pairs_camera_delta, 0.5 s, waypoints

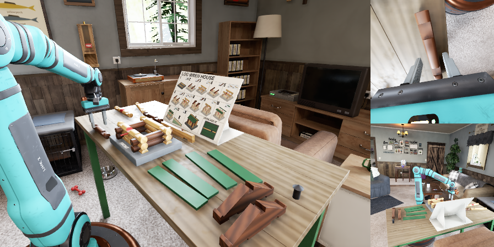R -424 1 984, 2 93 37, -75 26 -61, 47. Camera 405, -2 -93 -37

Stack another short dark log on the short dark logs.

position x=+2 y=+32 z=+12 rotation rx=-0.1 ry=-0.5 rz=-0.2
